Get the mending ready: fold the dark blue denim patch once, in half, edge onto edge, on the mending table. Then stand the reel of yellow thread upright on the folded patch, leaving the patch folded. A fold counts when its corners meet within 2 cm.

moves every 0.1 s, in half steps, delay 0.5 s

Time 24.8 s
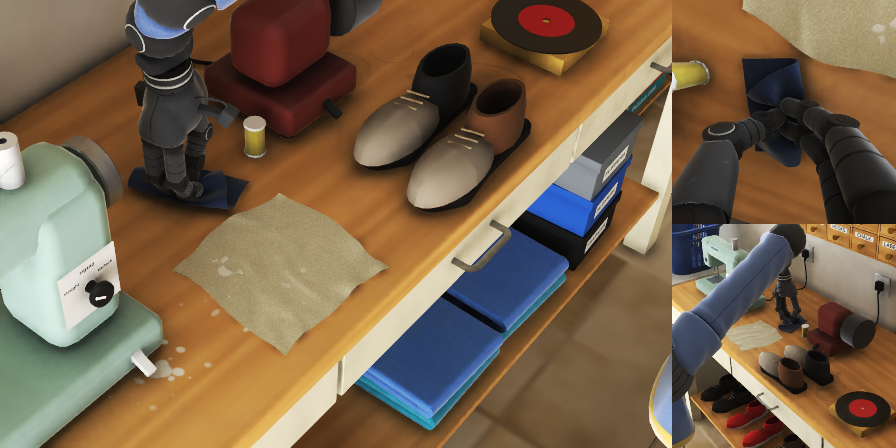C545 R459754523504599509459510409000t500490677i515505679m485505679e554631548

Re498510504
R500510497499500501500
hold
R500510497
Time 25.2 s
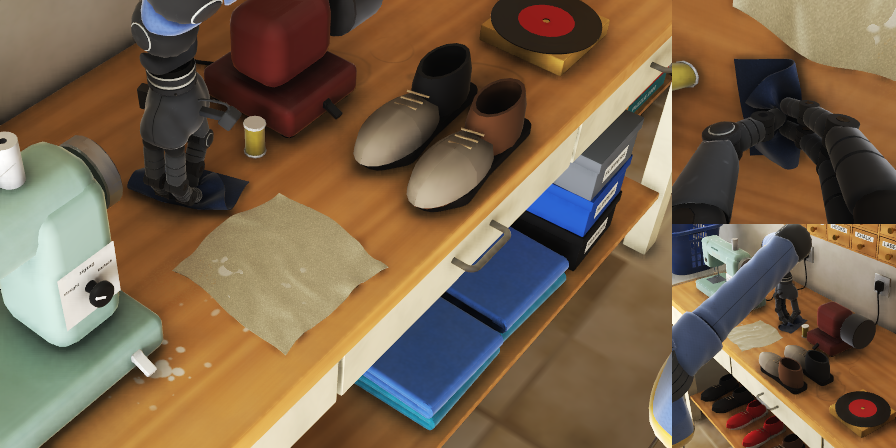C545 R458755522502600505459506409000t500490677i515505679m485505679e555633553

Rt500509494i500502498m500502498
Rt500488499i500506500m500506500
hold
Rt500485501
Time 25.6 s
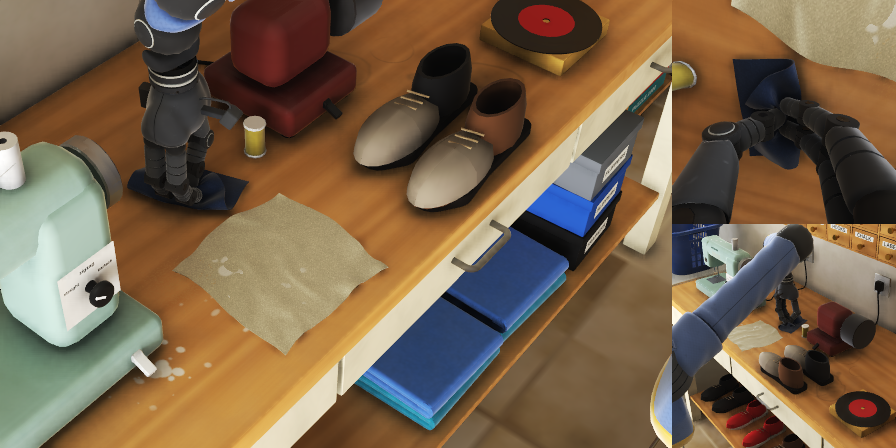C545 R458755522501600503459503409000t500490677i515504678m485505678e556633555

Rt500482502
Rt500484502
hold
hold
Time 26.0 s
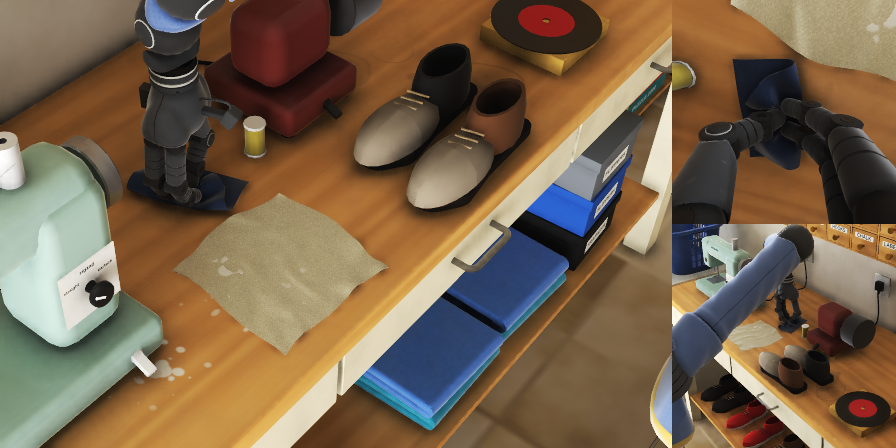C545 R458756522501600503459503409000t500488675i515505676m485506677e556633555

hold
hold
Rt500478501
hold
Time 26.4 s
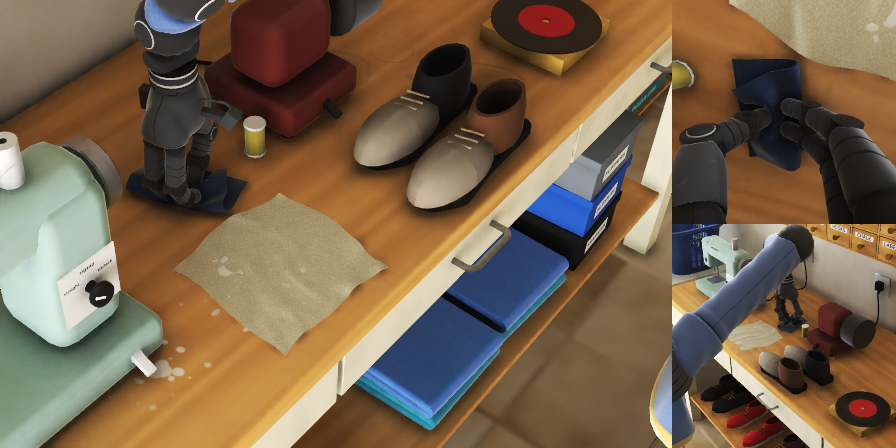C545 R458756522501600503459503409011t500472675i515506676m485506676e556633555

hold
hold
hold
hold
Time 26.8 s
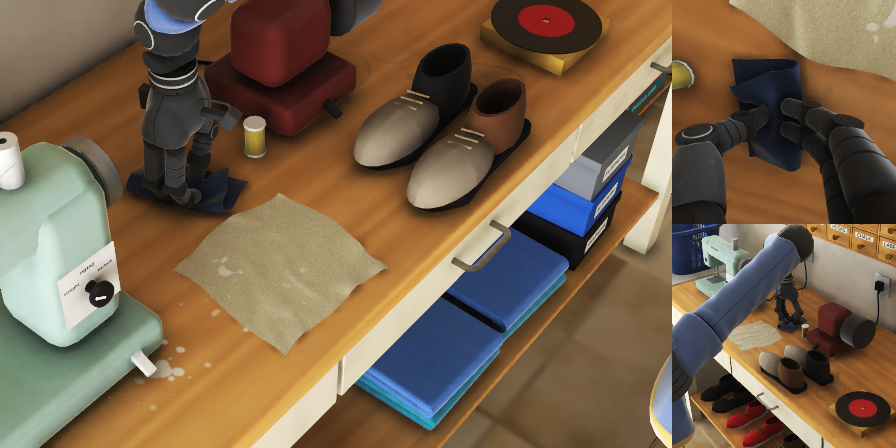C545 R458756522501600503459503409014t500469676i515506676m485506676e556633555

hold
hold
hold
R501488499
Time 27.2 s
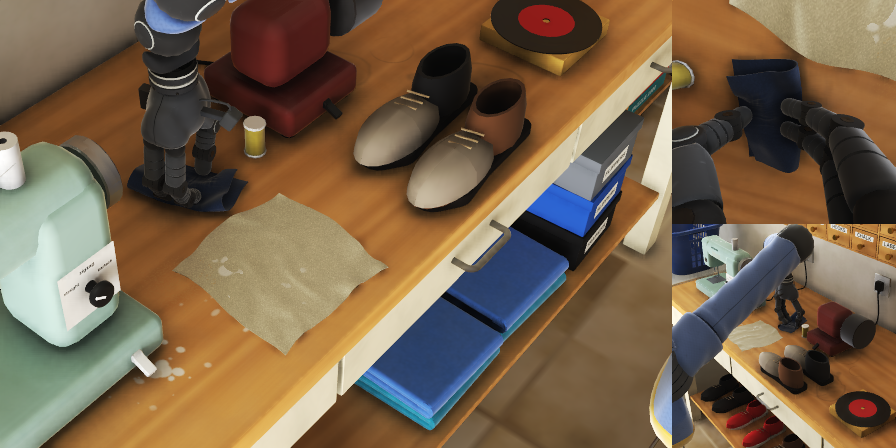C545 R458756522501600503459503409034t500450677i515506676m485506676e556633555

R501472499
R506458500503500503500
R510452505504500507500i500501500m500501500
R518446511506500513500e531458523
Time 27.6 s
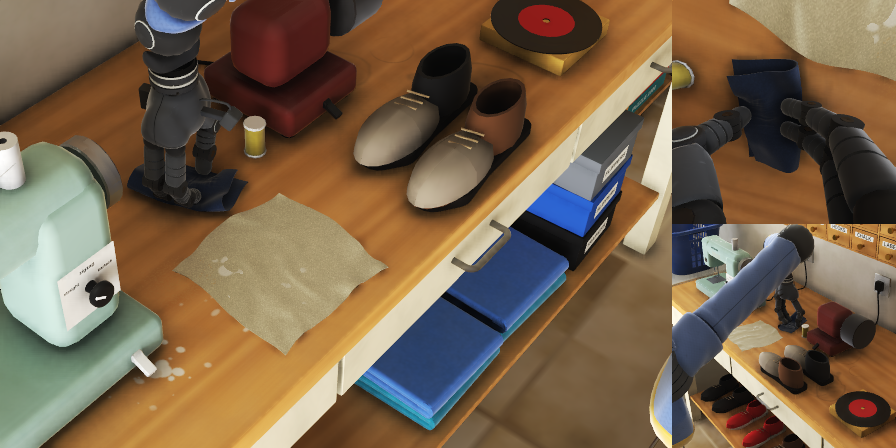C545 R458756522501600503459503409035t500448677i515506676m485506676e556633555

R522442515509500516500
R522450515509500516500
R515462511506500513500
R507480505504500507500
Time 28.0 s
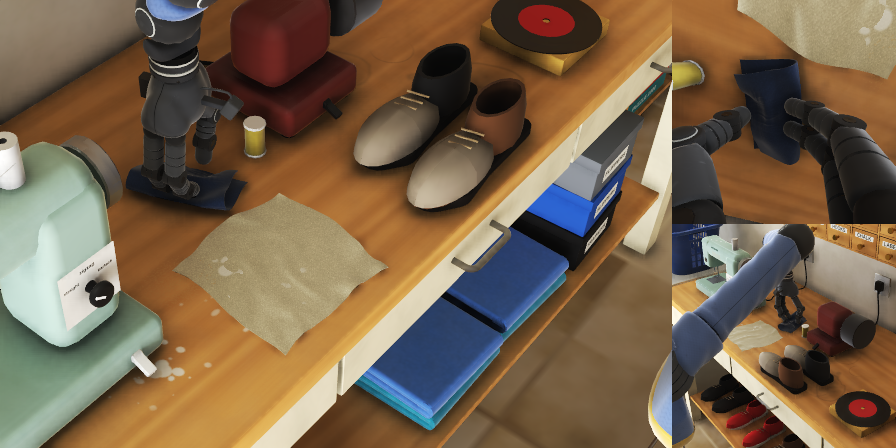C545 R458752522500600503459503409039t500448677i515510678m485510678e558630555

hold
R500498497
hold
hold
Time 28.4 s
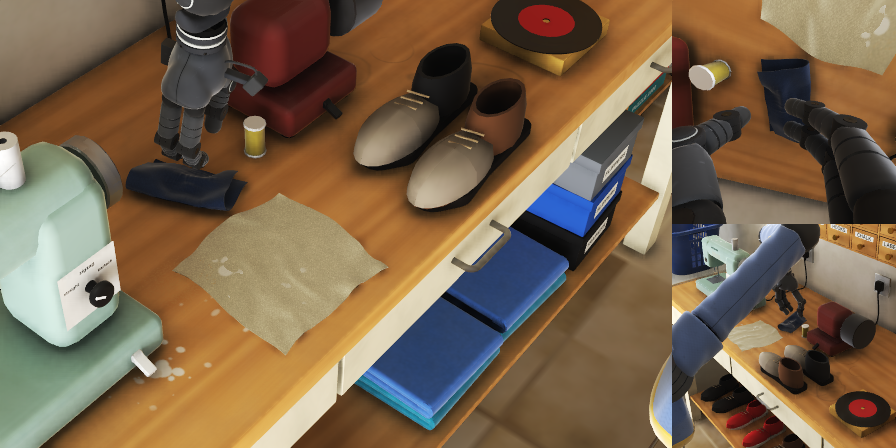C545 R462741525490599509459504409040t500448677i515510678m485511678e566620561

R500500500500504500500
R497500500500510500500
R497502500497520500500
R496504501496528498500
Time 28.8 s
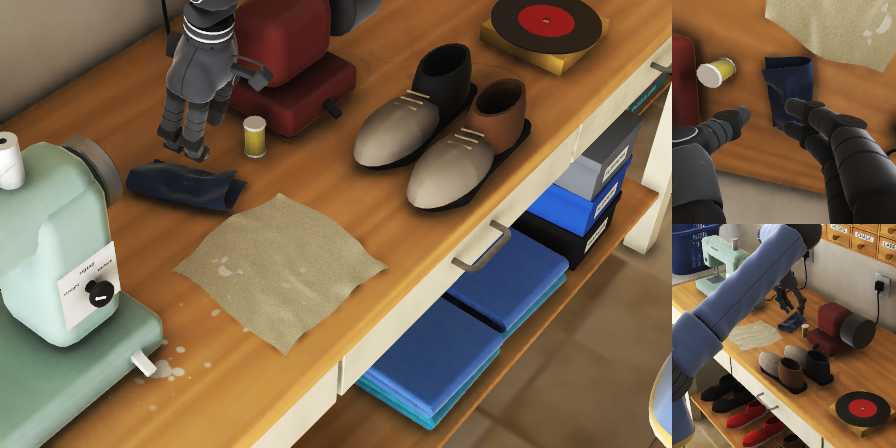C545 R463738526486598511459504409040t500448677i515510678m485511678e568618563

R496506504496532498500
R494504503496534498500e484518491
R496504501496536498500
R494504500496536498500
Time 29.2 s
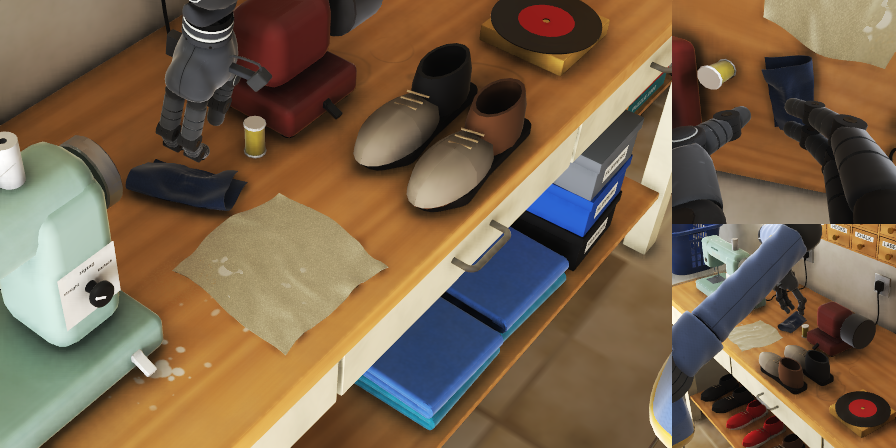C545 R462739527487599511454504411040t500448677i515510678m485511678e568619563

R494506503496534498500
R493504504496536498500
R494506503496536498500e486512488
R496506501496536498500e488500481
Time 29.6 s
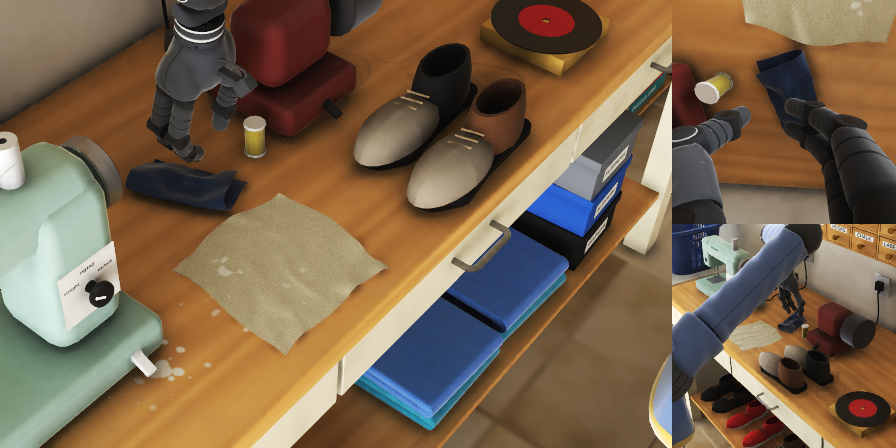C545 R461740528491599510435502424040t500448677i515510678m485511678e566622563

R494502503497536500500
R494504503497536500500
R496506504496534498500e486526496
R496506504496534498500e489510488
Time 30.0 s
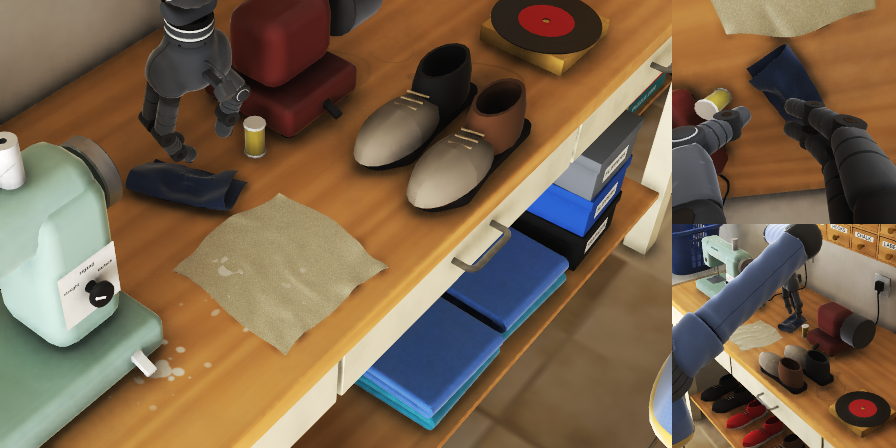C545 R460741529494599509419500441040t500448677i515510678m485511678e563627562

R496504504496536498500e489504485
R494504503496536498500
R494504503496536498500
R497506503496534498500e491524502
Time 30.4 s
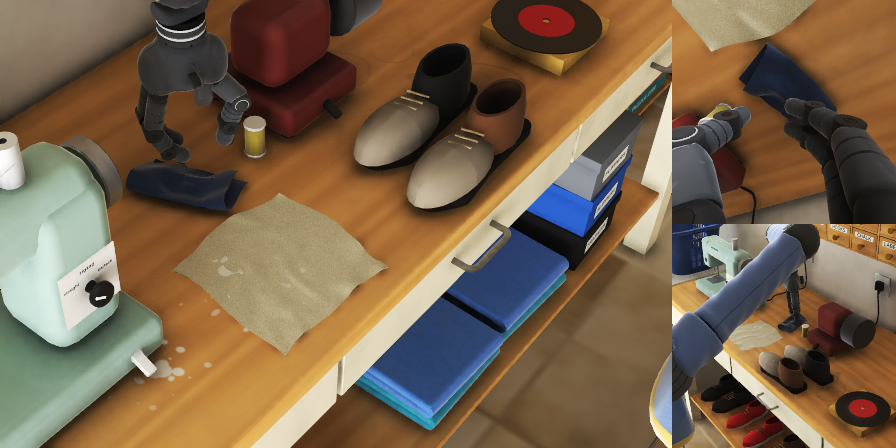C545 R459743530497600507406500467040t500448677i515510678m485511678e561628561

R497504503496534498500e495512497
R497504503497534500500e496504493
R497506500497528500500
R497512503497520500500
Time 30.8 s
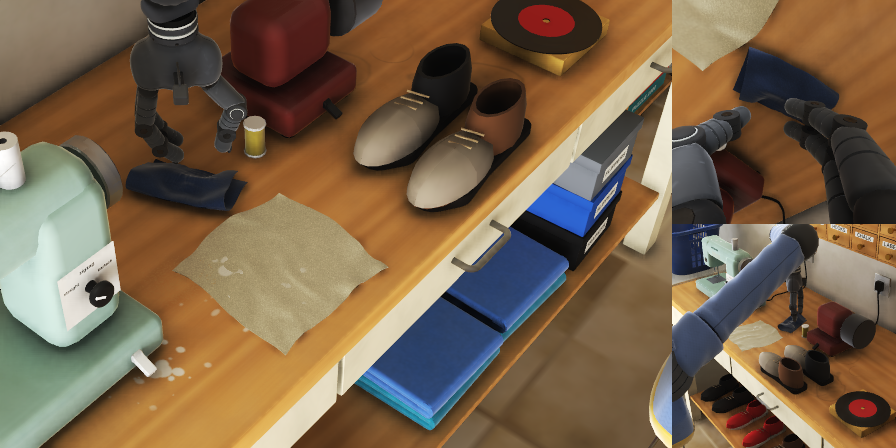C545 R458744531500600504400501492040t500448677i515510678m485511678e560629559

R497524503497512500500
R499532501
R501528499e490520498
R500520497
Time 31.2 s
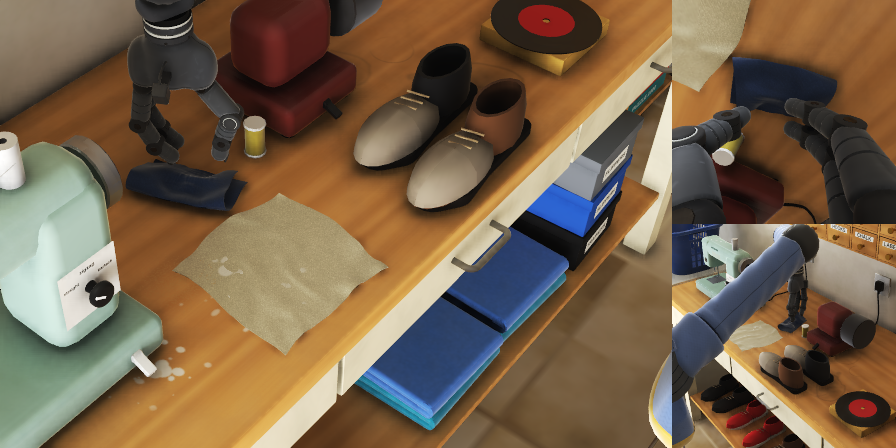C545 R457746532502600501402502517040t500448677i515510678m485511678e559631559

R500514497
R501514499
R501514499
R500512497
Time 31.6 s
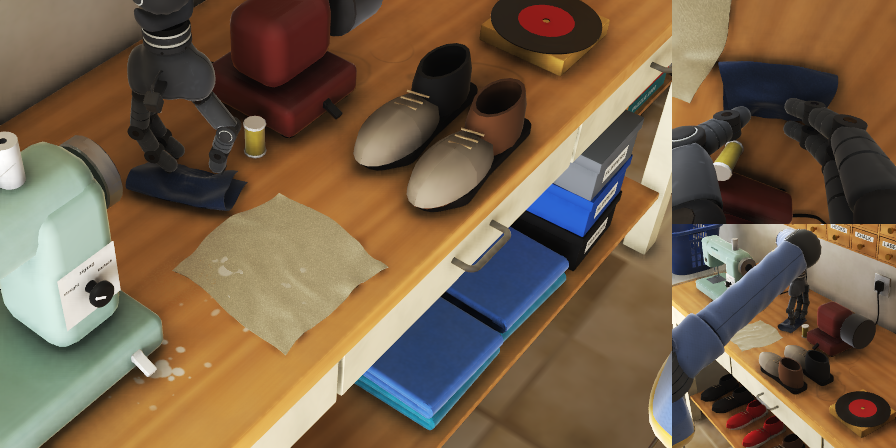C545 R456752532502600499403503525040t500448677i515510678m485511678e558636561

R502508496
hold
hold
hold
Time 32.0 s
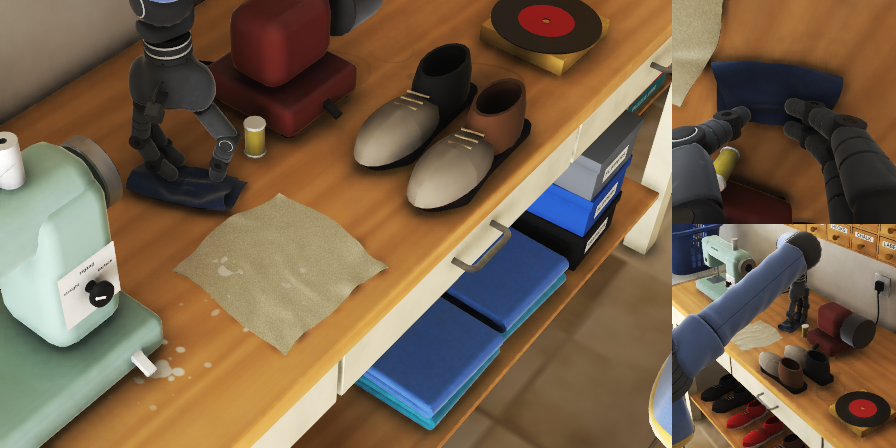C545 R456755532502600499403502524040t500448677i515510678m485511678e558638561

Rt500486500
R503506497
hold
hold
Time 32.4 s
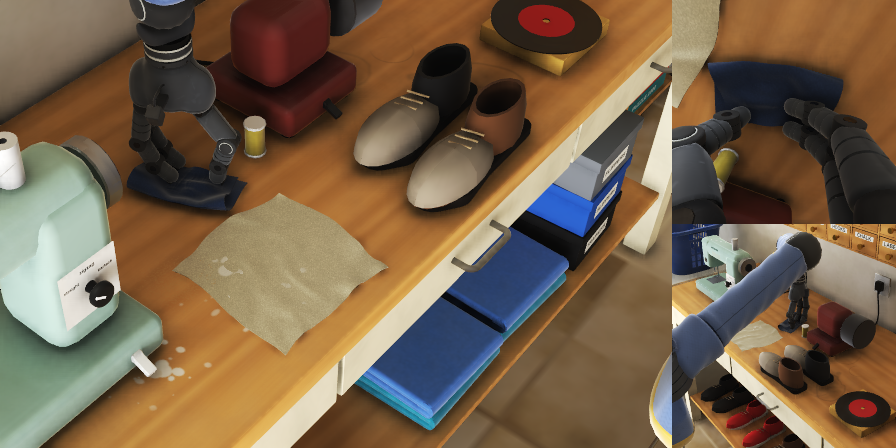C545 R456756532502600499403502524039t500448677i515509677m485509677e557638561

hold
hold
hold
hold
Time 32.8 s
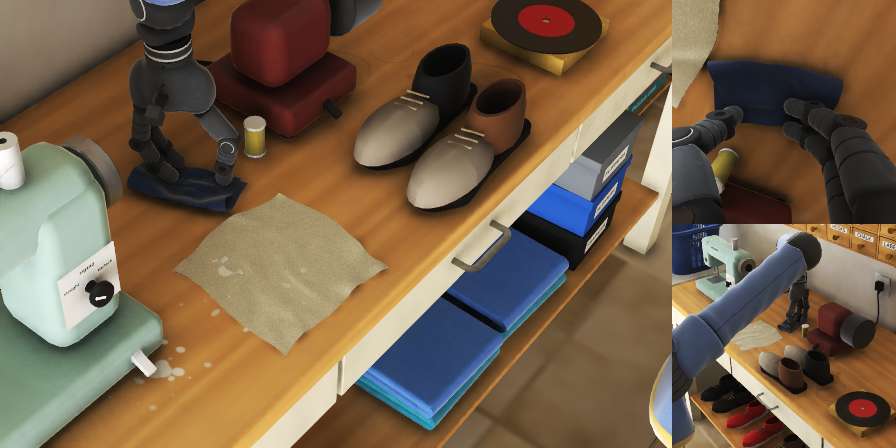C545 R456756532502600499403502524048t500438677i515509677m485509677e557638561

hold
R503502497503500506500
R506496497505500514500
R506492497505500517500
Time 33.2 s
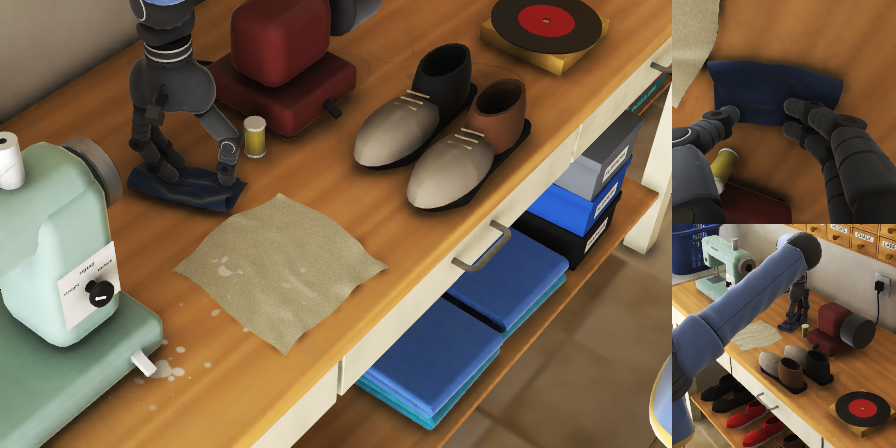C545 R456756532502600499403502524052t500434677i515509677m485509677e557638561

R506488497503500519500
R506492495502500514500
R507494493
R508498490
